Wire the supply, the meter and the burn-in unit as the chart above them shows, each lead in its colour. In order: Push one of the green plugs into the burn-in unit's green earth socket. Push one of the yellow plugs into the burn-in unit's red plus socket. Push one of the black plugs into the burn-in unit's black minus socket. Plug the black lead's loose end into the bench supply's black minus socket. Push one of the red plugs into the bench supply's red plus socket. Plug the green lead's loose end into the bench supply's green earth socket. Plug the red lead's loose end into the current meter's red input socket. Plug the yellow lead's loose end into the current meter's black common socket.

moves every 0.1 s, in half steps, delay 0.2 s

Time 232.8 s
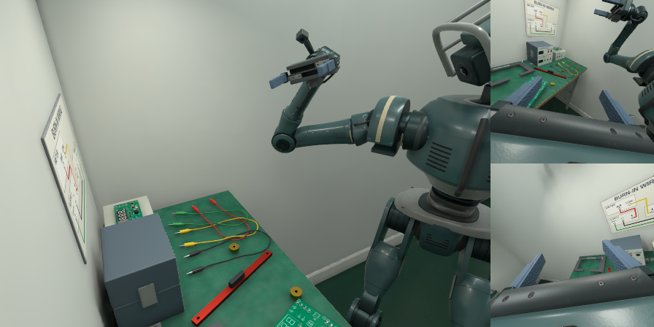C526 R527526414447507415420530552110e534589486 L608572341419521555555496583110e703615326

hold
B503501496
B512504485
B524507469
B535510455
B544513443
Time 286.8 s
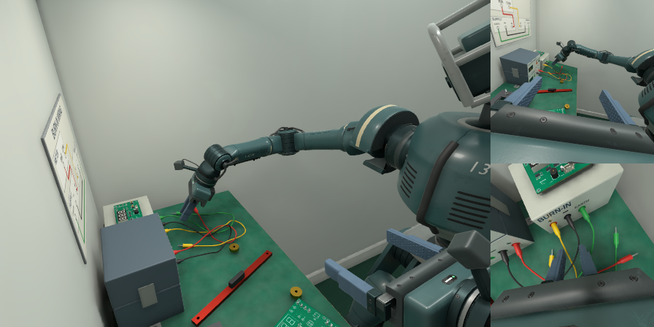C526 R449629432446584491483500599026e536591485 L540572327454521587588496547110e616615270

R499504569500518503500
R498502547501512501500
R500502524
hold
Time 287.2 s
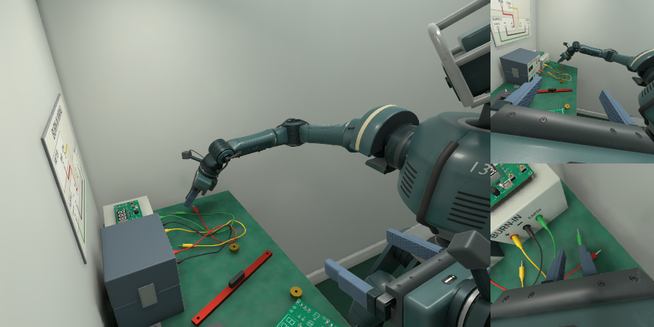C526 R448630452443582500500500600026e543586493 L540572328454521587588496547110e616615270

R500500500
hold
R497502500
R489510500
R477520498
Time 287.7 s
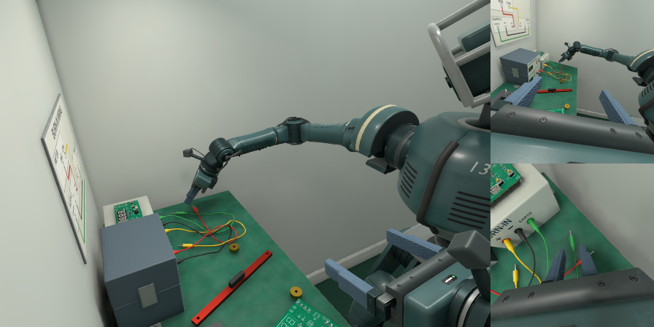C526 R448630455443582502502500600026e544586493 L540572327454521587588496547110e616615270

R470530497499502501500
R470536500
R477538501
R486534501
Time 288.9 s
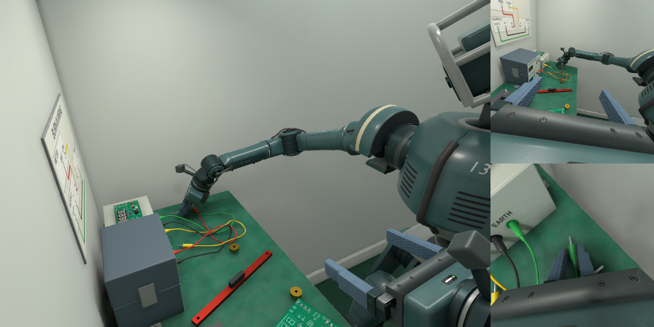C526 R440644455443582502503500600017e539594487 L540572327454521587588496547110e616615270

hold
R501486499500498500500
R502468491500494500500
R505446477500488500500
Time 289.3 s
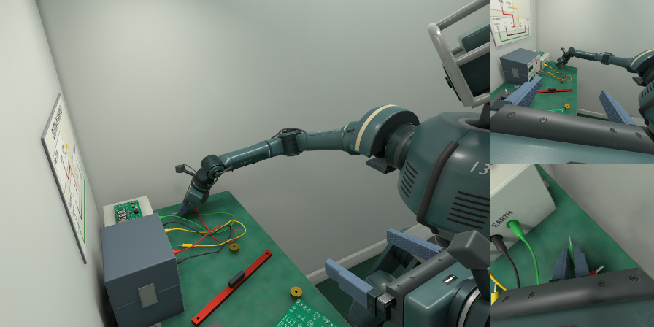C526 R440644455443582502503500600010e539594487 L540572327454521587588496547110e616615270

R510438463500482500500
R520450440500480500500
R529472418500480500500e490492493
R534488404499482499500e487502485
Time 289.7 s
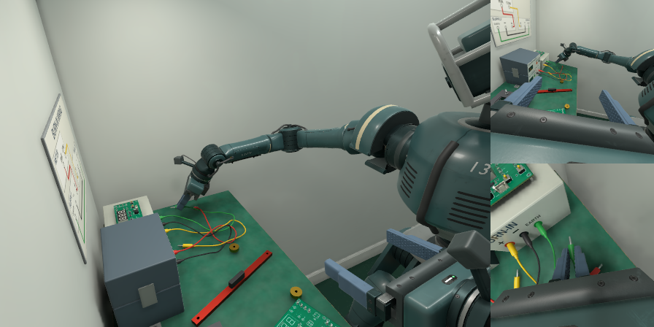C526 R443632447443582495491500600010e539590488 L540572327454521587588496547110e616615270

R535492399499482499500
R535496399500482500500
R535496399500482500500
R534496398500482500500
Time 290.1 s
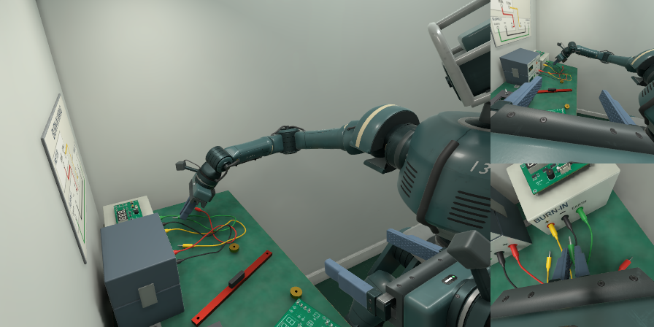C526 R449630428444582488479500598010e537591485 L540572327454521587588496547110e616615270

R537496398500482500500
R535496399500482500500
R534496404499482499500
R529500415499484499500
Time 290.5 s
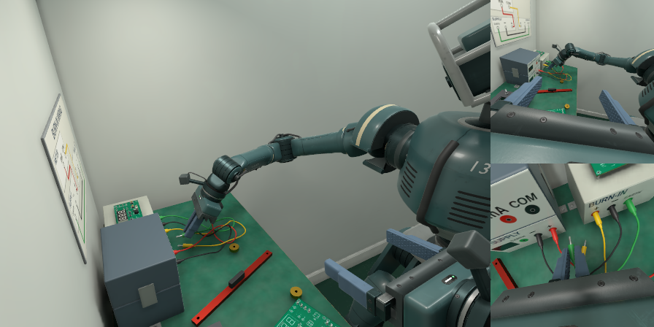C526 R457629406446582481466500594010e532595477 L540572327454521587588496547110e616615270

R521504433500488500500
R511512447499492501500
R504520457499494501500
R499526469
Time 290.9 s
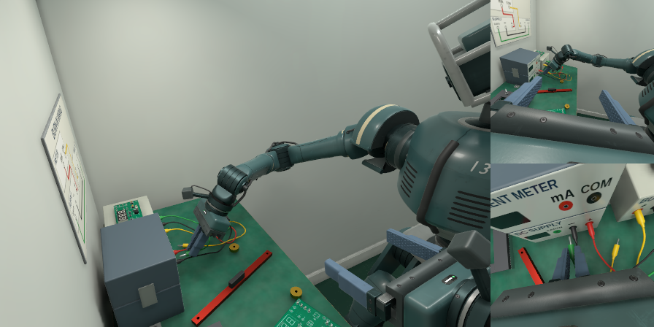C526 R462630389449582475456500590010e527599467 L540572327454521587588496547110e616615270

R495526479
R497516492
R499506499
hold
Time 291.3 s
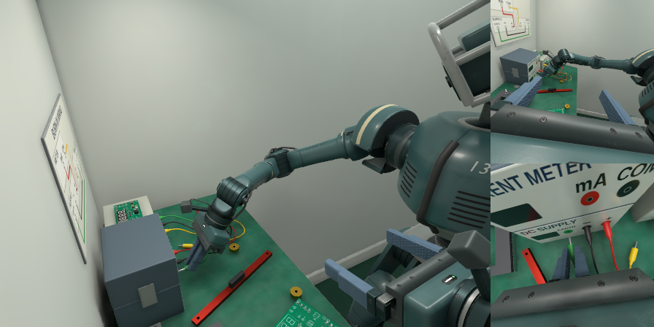C526 R462635383449582474455500589010e526602462 L540572327454521587588496547110e616615270

R500500500
hold
R499500499
R493502496
R490502493
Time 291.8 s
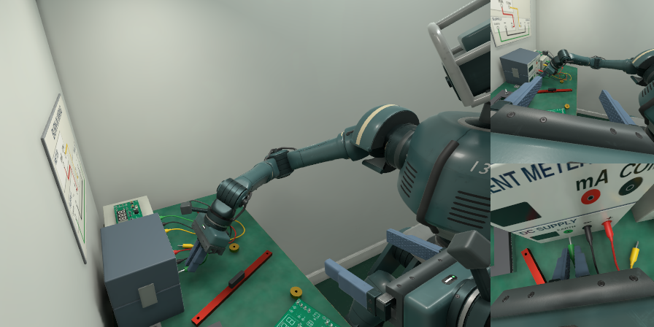C526 R462635383449582474455500589010e526602462 L540572327454521587588496547110e616615270

R490500493
R490498496
R491500495
R491500495
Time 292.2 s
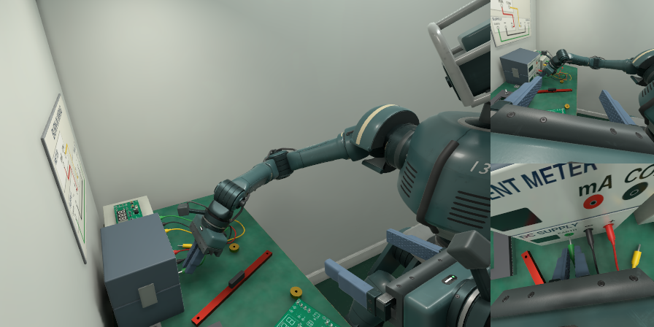C526 R460635382449582474455500589010e526602460 L540572327454521587588496547110e616615270

R491500495
R488500495
R488500495
R488500495
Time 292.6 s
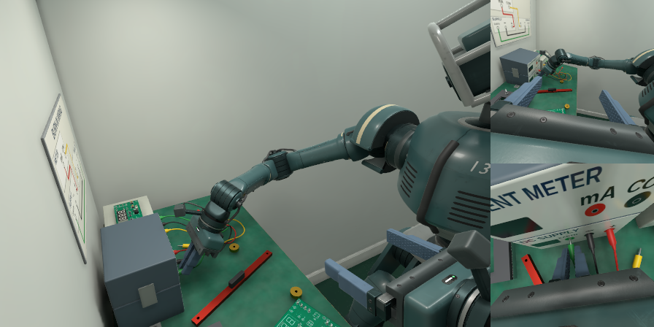C526 R458635381449582474455500589010e525602458 L540572327454521587588496547110e616615270

R488498495500500500500
R487498493
R484496491
R484496491
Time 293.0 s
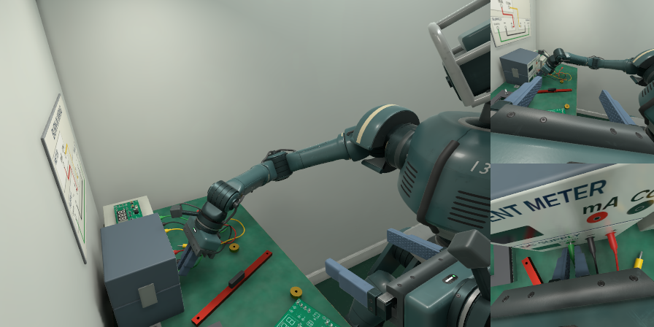C526 R457635380450583474455500589010e524602456 L540572328454521587588496547110e616615270

R484494491
R483494489
hold
hold
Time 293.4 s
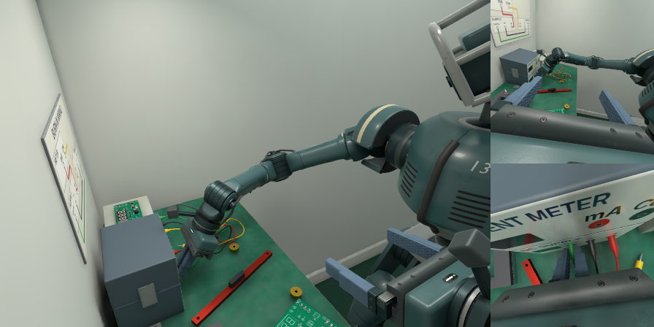C526 R456635380451583475455500589010e524602455 L540572328454521587588496547110e616615270

R487494493
R491496495
R493498496
R497498497
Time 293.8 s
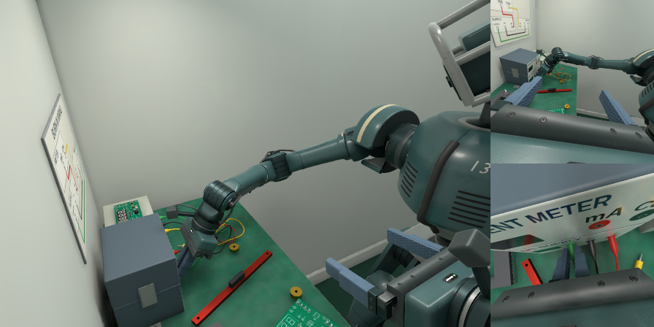C526 R456635380451583475455500589010e523602455 L540572328454521586588496547110e616615270

R500500500
R501500501
hold
hold
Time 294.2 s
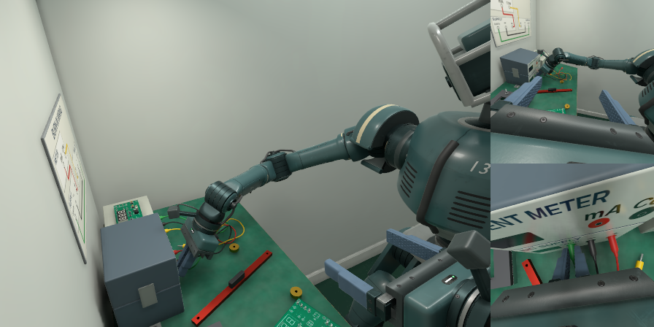C526 R456635380449582474455500589010e524602456 L539572327454521586588496547110e616615270

R500500500500500500513
hold
hold
R500496500
R506484503
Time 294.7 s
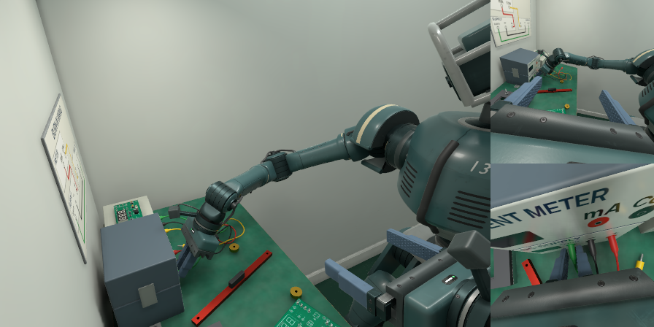C526 R456635380449582474455500589021e524602456 L540572327454521587588496547110e616615270

R510470509500502500504
R512464525500512500500
R511468538501522499500
R506482546501530499500
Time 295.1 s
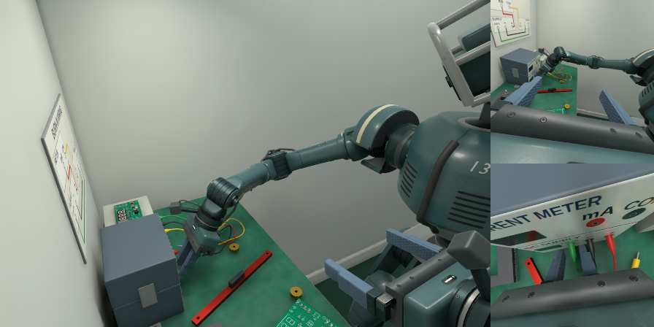C526 R457631381449582475456500590027e524600459 L540572327454521587588496547110e616615270

R501494550501536499500
R498502552501538499500
R498502552501538499500
R498504552501536499500
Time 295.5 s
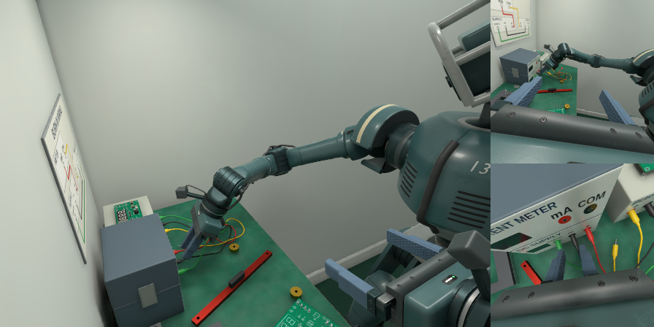C526 R459628390445583486475500597027e525600461 L540572327454521587588496547110e616615270

R499504551500536497500
R499502551500538497500
R499502551501538499500
R499502551501536499500
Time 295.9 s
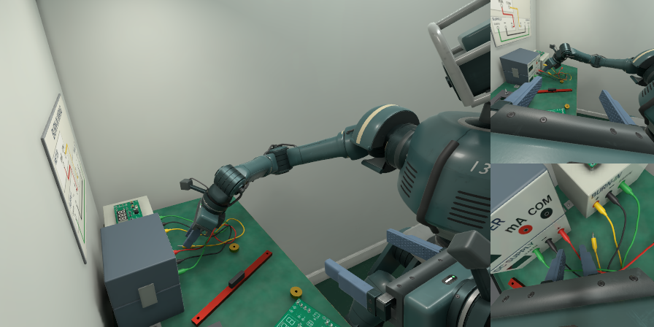C526 R458628401445583501502500600027e526600464 L540572327454521587588496547110e616615270

R499504551499536499500
R499502551500538500500e499490510
R501502552501538499500e495478512
R502502551500536497500e496476513
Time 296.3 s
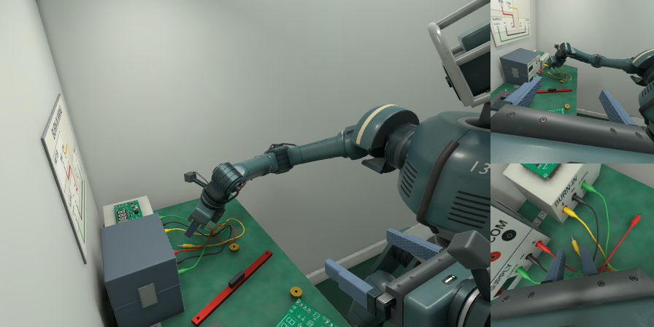C526 R458629412448584516530500595027e527600465 L540572327454521587588496547110e616615270

R501502550499536499500e498478511
R502502551500538500500e496478510
R502502548500538497500e496476510
R502502551500536497500e499484507
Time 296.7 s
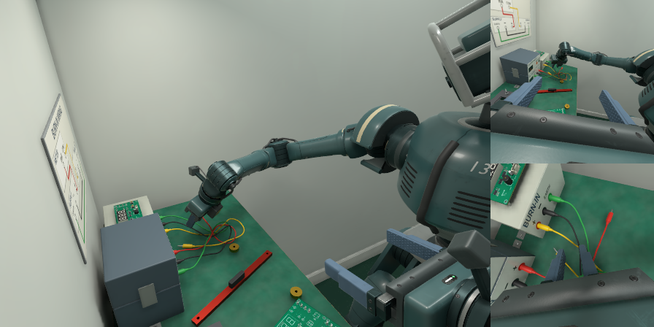C526 R459629425456585531558500581027e526594468 L540572327454521587588496547110e616615270

R502502551499536499500e500492506
R503504549499538499500e499486507
R502502548500536500500e497484506
R502500545500534500500e500490506
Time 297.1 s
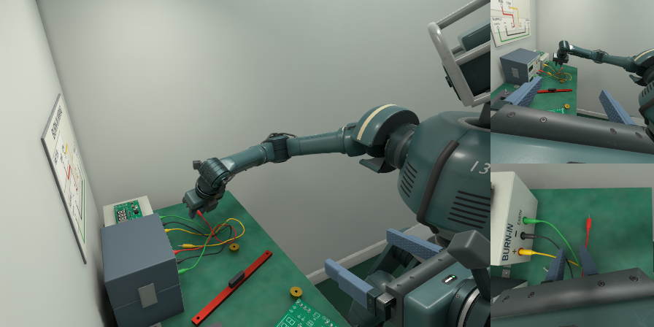C526 R459630434466585540576500565027e526592470 L540572327454521587588496547110e616615270

R504502539499530499500
R503502530499524499500
R501502520500516500500
R500502508500508500500e499492501
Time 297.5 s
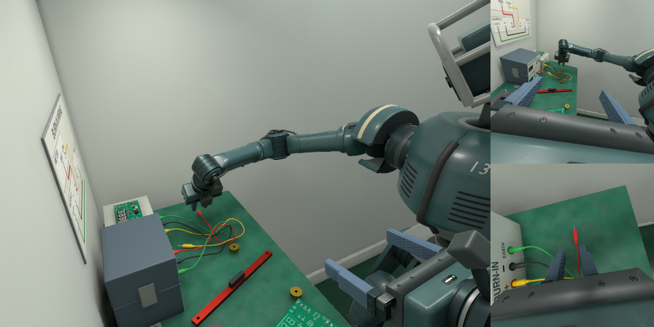C526 R460630444478586546590500543027e526589471 L540572327454521587588496547110e616615270

R500500503
hold
hold
R496510510496498499500
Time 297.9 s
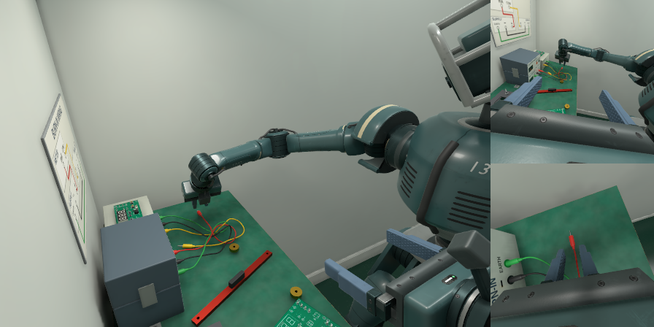C526 R460630447482586548593500536027e525588471 L540572327454521587588496547110e616615270

R491524519493496496500
R490534526490496496500
R490538523488496495500
R492538517491496498500
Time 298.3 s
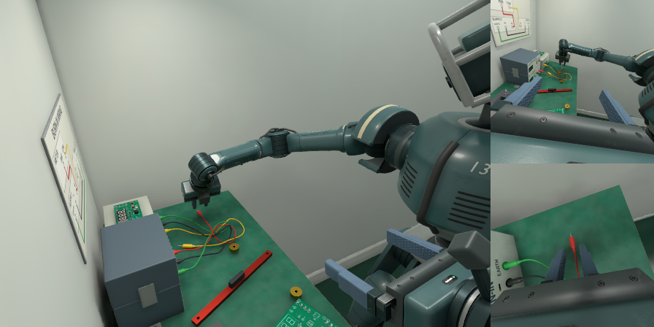C526 R459633449482587545593500537027e526589472 L540572327454521587588496547110e616615270

R495534512496498499500
R499532507
R499526504
R499516501
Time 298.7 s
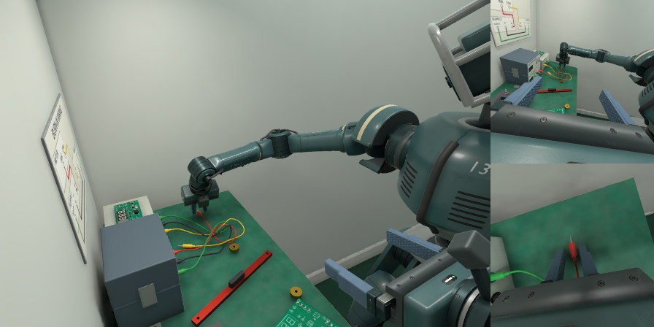C526 R457641453483590539592500539027e528590474 L540572327454521587588496547110e616615270

R500506500500500500473
R500504500
hold
hold
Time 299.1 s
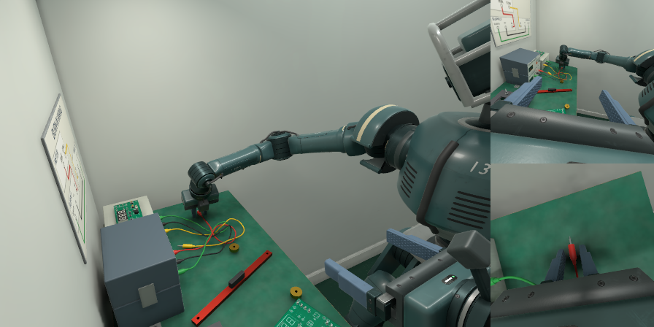C526 R457645453483590539592500540025e528592474 L540572327454521587588496547110e616615270

hold
hold
R501484499500498500500
R501464496500496500500
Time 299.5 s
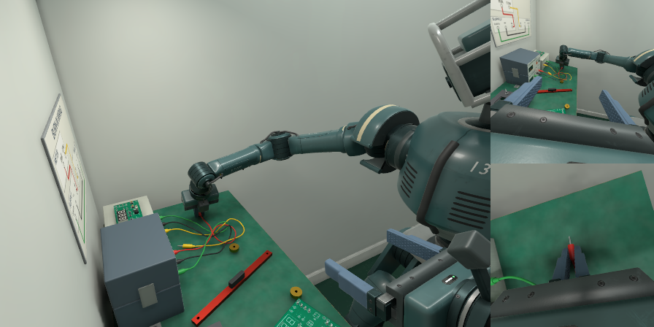C526 R457645453483590539592500540010e528592474 L540572327454521587588496547110e616615270

R498436490500492500500
R498420487500488500500
R499412483500484500500
R499412477500482500500
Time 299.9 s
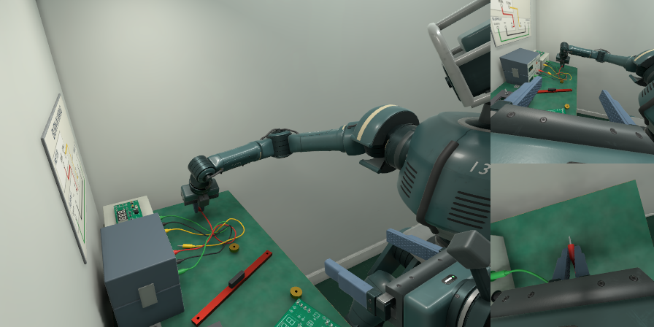C526 R457637452482590539591500543010e528589475 L540572328454521587588496547110e616615270

R500414467501474501500
R500416459504466501500
R500420456506462503500
R501426455504462504500
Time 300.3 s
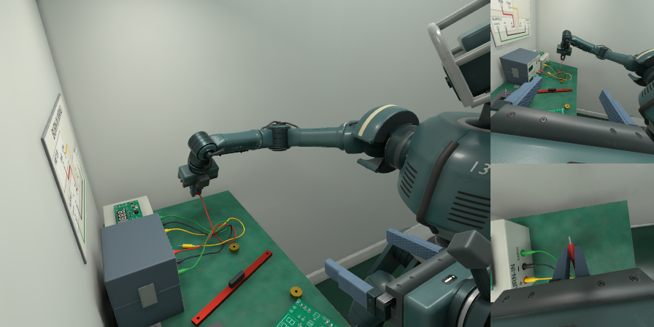C526 R457618447476590536583500556010e527583475 L540572327454521587588496547110e616615270

R502436453503462506500
R501442452503462506500
R499454453504462504500
R501464452503462503500
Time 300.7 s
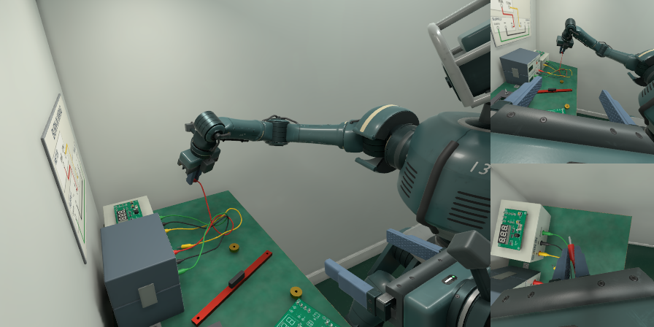C526 R457602437464588530564500577010e525579473 L540572327454521587588496547110e616615270

R502476453502464504500
R502484453500462506500
R501492452500462506500
R502500450500462506500
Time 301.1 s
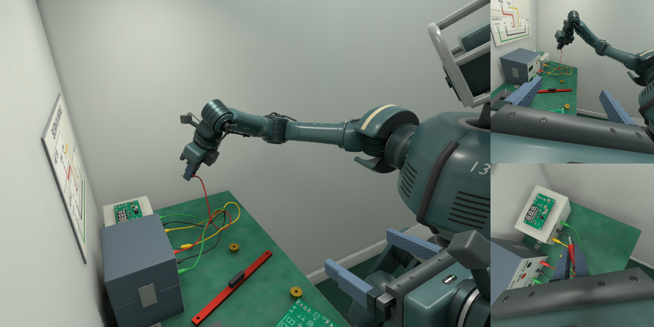C526 R458594427454586521540499592010e523576472 L540572327454521587588496547110e616615270

R504508449500462506500
R504512452500462506500
R504516452500462506500
R504520452499462504500
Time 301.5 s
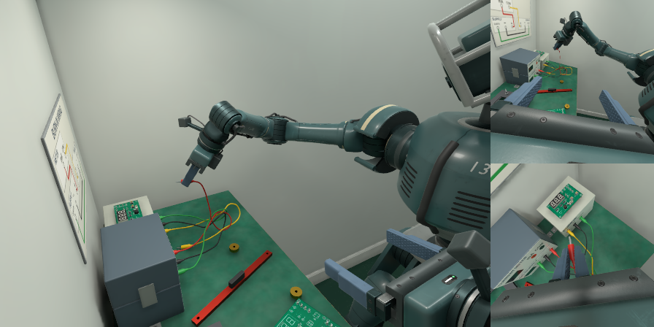C526 R458594416446584507512500599010e523577472 L540572327454521587588496547110e616615270

R506526452499462504500
R506530452497462506500
R505532453497464506500
R502534456497468506500
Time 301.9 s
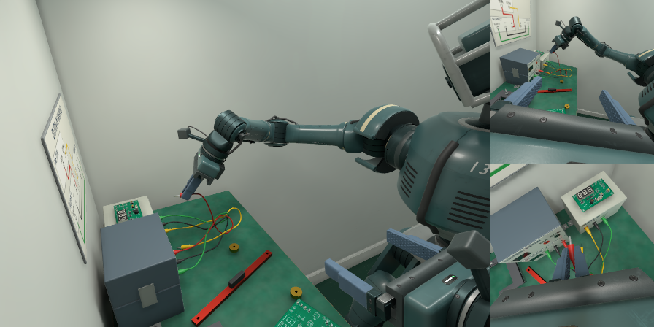C526 R459598406443582491484500599010e524580472 L540572327454521587588496547110e616615270

R503536462497474503500
R500536467499480501500
R496540475499486501500
R492544479499492501500
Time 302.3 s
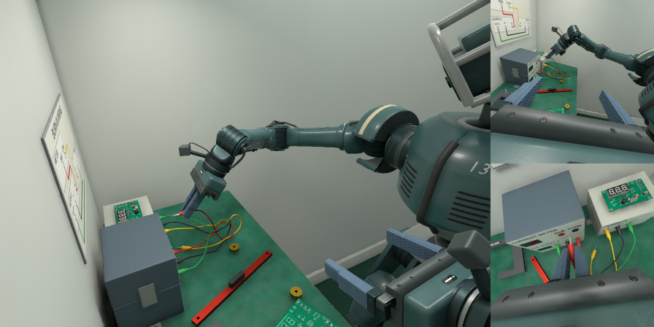C526 R460605396444579476461500592010e525583473 L540572327454521587588496547110e616615270

R492540485
R494534489
R497520494
hold
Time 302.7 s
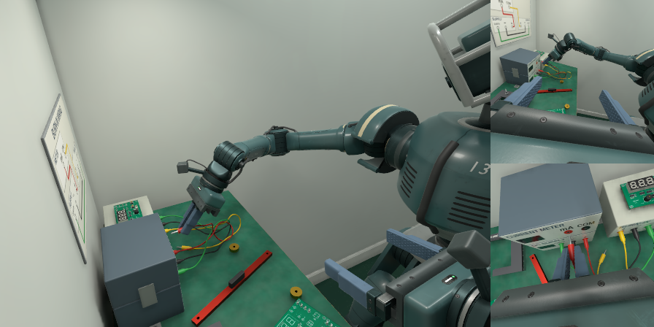C526 R458614392445579472454500589010e525587471 L540572327454521587588496547110e616615270

hold
hold
R494500497
R487498493
R487498493e493492490
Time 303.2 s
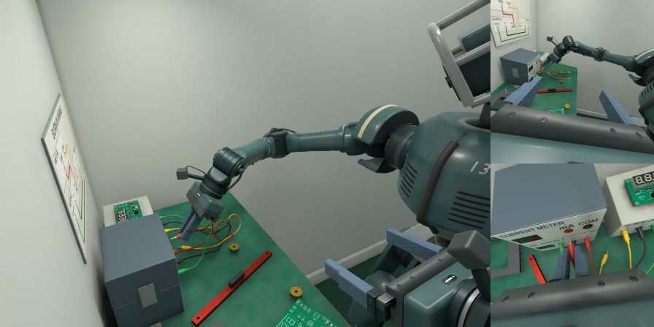C526 R458617391445578472454500589010e525588470 L540572327454521587588496547110e616615270

R490500496
R491498498
R491500498
R494500497
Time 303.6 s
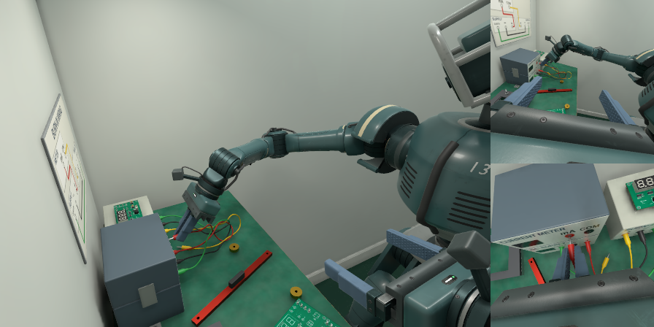C526 R455617390445578472454500589010e524587468 L540572327454521587588496547110e616615270

hold
hold
R494500497
R491500495
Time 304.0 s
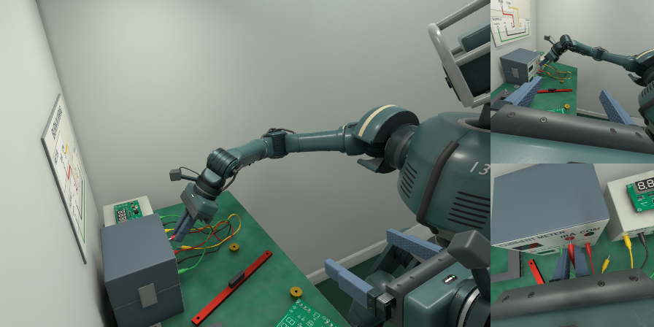C526 R454617389445579472454500589010e523587468 L540572327454521587588496547110e616615270

R488500495
R488500495
R488498495
R487498493
